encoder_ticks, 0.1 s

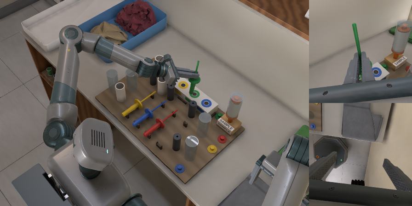R joints 5 133 22 93 -43 109 -162, 379 -468 478, 0 0 -100, 0 -100 0, 128. L joints 115 49 -117 118 -145 35 -100, 731 145 237, 80 -44 -42, -48 -88 2, 7. Torso joints 589. Base. Camera -145 -536 1461, 41 45 -80, 74 -67 0
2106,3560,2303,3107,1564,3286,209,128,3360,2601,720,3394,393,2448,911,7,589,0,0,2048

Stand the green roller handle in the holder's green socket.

2106,3560,2303,3106,1564,3286,209,128,3257,2624,794,3367,299,2428,899,0,588,0,0,2048
